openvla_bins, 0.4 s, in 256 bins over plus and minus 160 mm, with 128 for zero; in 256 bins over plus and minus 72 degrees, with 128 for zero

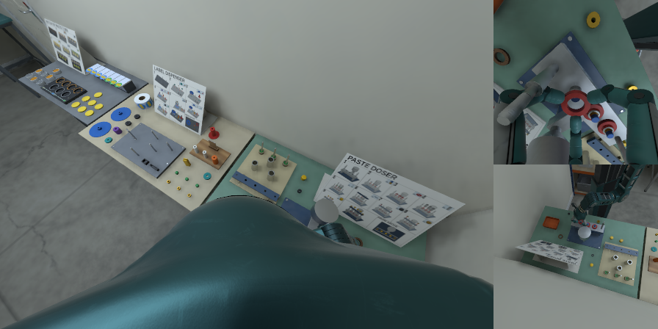R 311 323 649, -1 48 87, -99 -14 7, 38, tips 0 -27 136, 24 14 135, -24 14 136. Base. Camera 842, 0 -49 -87

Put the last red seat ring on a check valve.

128 130 131 128 128 128 40 128 128 128 128 128 128 128 128 128 128 128 128
